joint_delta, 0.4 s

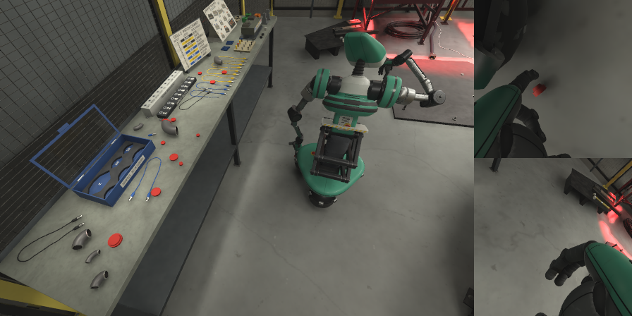R joints 71 65 -8 142 82 -97 37, 462 -196 818, 0 1 -100, 92 38 1, 42, tips 15 18 124, 23 75 125, 6 75 125, -10 40 66, -22 39 59. L joints 18 30 -55 54 -18 -26 -56, 246 345 106, 55 55 -63, 40 48 78, 54, tips 15 -19 125, 26 -143 97, 6 -33 82, -17 -145 98, -21 -39 60. Torso joints 16. Base. Camera -1311 162 1797, 57 30 -76, 36 -93 -9

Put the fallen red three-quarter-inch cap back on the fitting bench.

R499500500500499501500499t500500500m500500500r500500500l500500500 L504492500483497509502499t500500500i500500500m500500500r500500500l500500500 B500500500
